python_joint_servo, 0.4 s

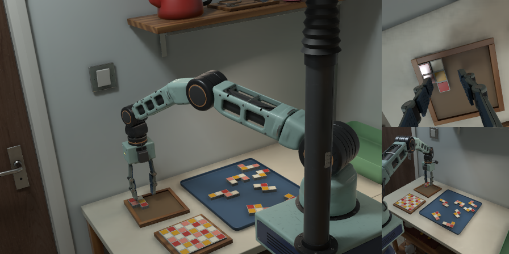R joints -20 71 -3 47 4 62 22, 670 223 60, 0 1 -100, -8 -100 -1, 53. Torso joints 413. Base. Camera -731 742 882, 82 -42 -38, -48 -87 -8
arm.servo_j([-0.356, 1.235, -0.061, 0.826, 0.072, 1.076, 0.383])
arm.gripper.move(0.053)
torso.move(0.413)
base.move(0.000, 0.000, 0.000)

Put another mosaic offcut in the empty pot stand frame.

arm.servo_j([-0.222, 1.146, -0.057, 0.985, 0.070, 1.005, 0.253])
arm.gripper.move(0.036)
